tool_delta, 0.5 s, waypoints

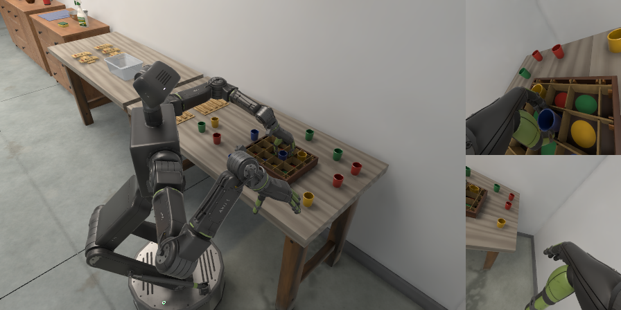R 122 720 664, 0 100 0, 98 0 22, 96, tips 15 -12 123, 21 106 124, 4 106 125, -13 107 122, -28 104 102. L 238 944 1222, -1 100 -1, -100 -1 4, 37, tips 15 -19 124, 24 -71 126, 6 -70 125, -10 -42 57, -22 -41 52. Base. Camera 1012, 0 62 79, 100 0 0

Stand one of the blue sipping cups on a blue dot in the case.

R500500500 L500500503500500499497t501500500i500501500m500501500r500500500l501501501 B500500500
